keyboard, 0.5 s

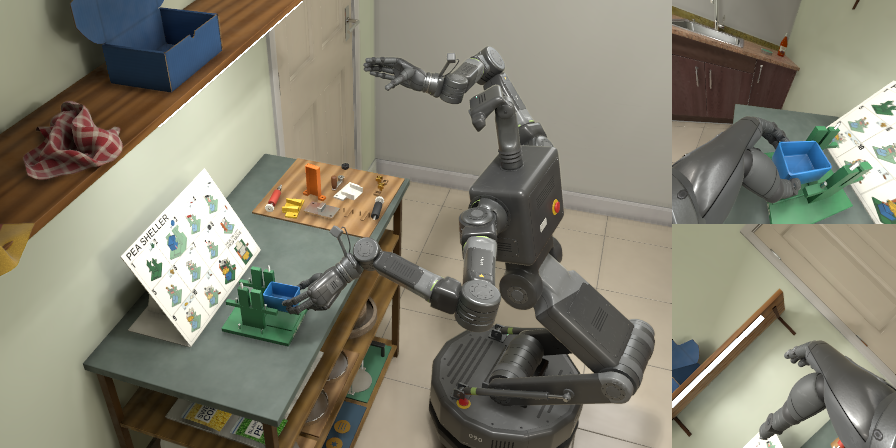R 90 913 1942, -88 -6 -47, -43 -28 86, 96, tips 15 -12 123, 21 106 124, 4 106 125, -13 107 122, -28 104 102. L -152 1273 1415, -79 56 26, 32 1 95, 51, tips 15 -14 124, 24 -80 126, 6 -80 125, -10 -42 56, -22 -42 51. Base. Camera 1382, -2 59 80, 100 3 0

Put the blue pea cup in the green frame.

L> a10 f40 w4 x14
